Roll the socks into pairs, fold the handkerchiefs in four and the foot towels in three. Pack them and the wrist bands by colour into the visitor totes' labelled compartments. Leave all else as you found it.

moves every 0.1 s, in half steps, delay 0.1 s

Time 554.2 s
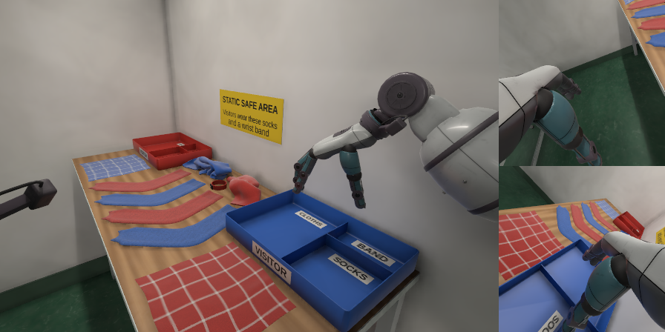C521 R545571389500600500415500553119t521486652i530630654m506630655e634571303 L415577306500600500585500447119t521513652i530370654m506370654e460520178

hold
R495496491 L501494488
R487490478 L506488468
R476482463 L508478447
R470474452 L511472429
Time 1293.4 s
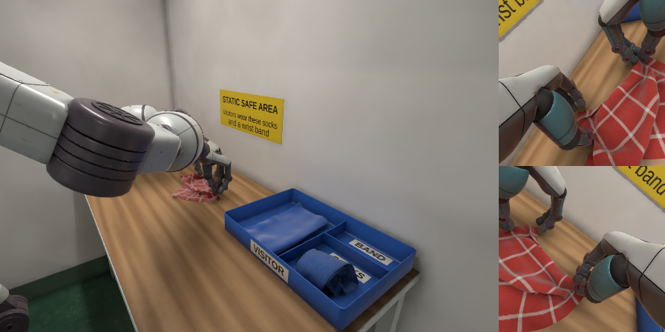C521 R472609475501600501576499565000t522549653i532564654m507562655e447531343 L457611516499600500400499499047t521476653i530408654m506408654e320560500

L508508501500496500500
L506510499500496500500
L504512498500496498500
L502510498
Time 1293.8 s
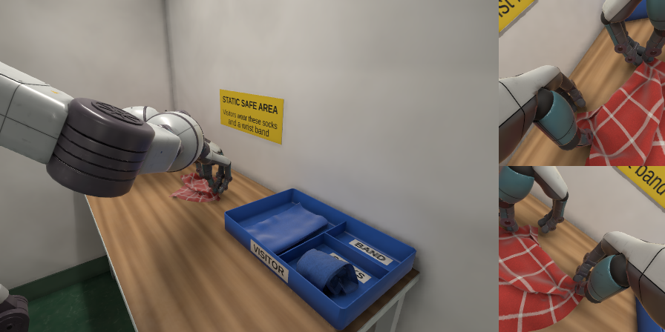C521 R472609475501600501576499565000t522549653i532564654m507562655e447531343 L459613516499600500400499496047t521476653i530408654m506408654e322561498

L502508498500498500500
hold
hold
hold
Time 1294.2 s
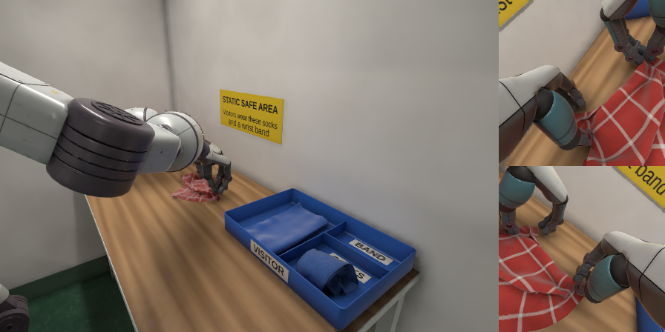C521 R472609475501600501576499565000t522549653i532564654m507562655e447531343 L459614516499600500400499495047t521476653i530408654m506408654e322561498

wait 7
L498500500t500498500i500502500m500502500
L496500500t500494500i500505500m500505500
L494500501500498498500t500496500i500508500
L494500501t500497500i500504500m500505500
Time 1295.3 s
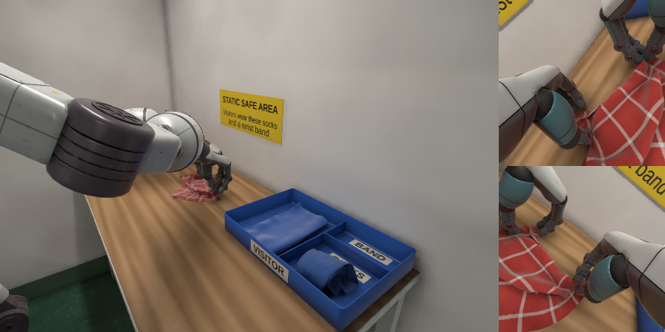C521 R472609475501600501576499565000t522549653i532564654m507562655e447531343 L458614516499600500400499495038t521471653i530413654m506412654e321562498

L494498499t500497500i500504500m500505500
L494498499i500503500m500504500
L494500499t500497500
L494500499500500498500t500501500i500499500m500500501
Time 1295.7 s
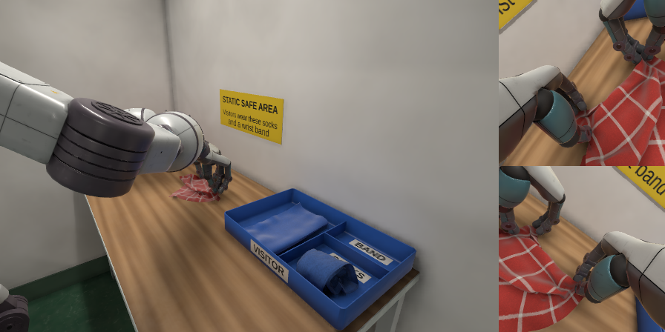C521 R472609475501600501576499565000t522549653i532564654m507562655e447531343 L457614516500600500400500494031t521469653i530417654m506417654e319562498

Lt500495499i500503499m500502499
L498500502t500500501i500500501m500501500
Lt500500501i500499500
Lt500493498i500504499m500504499
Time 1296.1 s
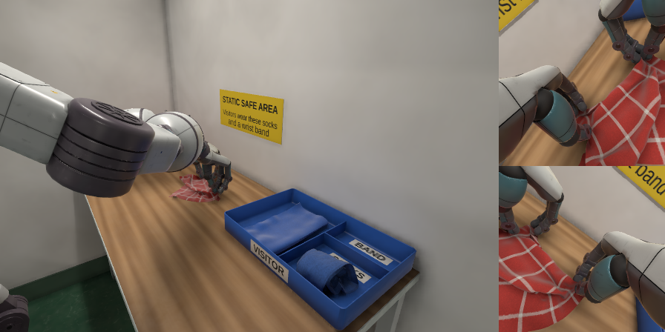C521 R472609475501600501576499565000t522549653i532564654m507562655e447531343 L457613516501600500400501494030t521468653i530417655m506418654e318563498

Lt500498500i500501500m500499500
L500504500m500499500
L500508500t500503501
L498512498
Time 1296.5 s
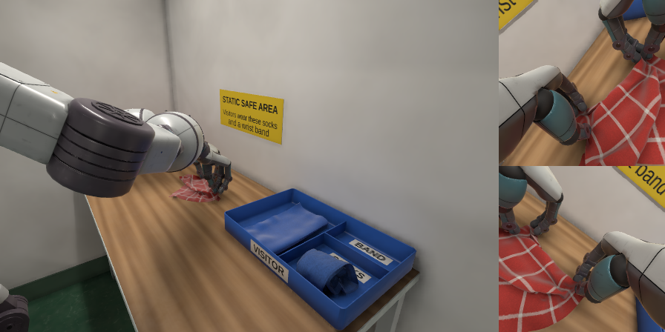C521 R472609475501600501576499565000t522549653i532564654m507562655e447531343 L457614516501600500400501494027t521466653i530418655m506418654e318563498

L500512500
L500512500
hold
L498510500
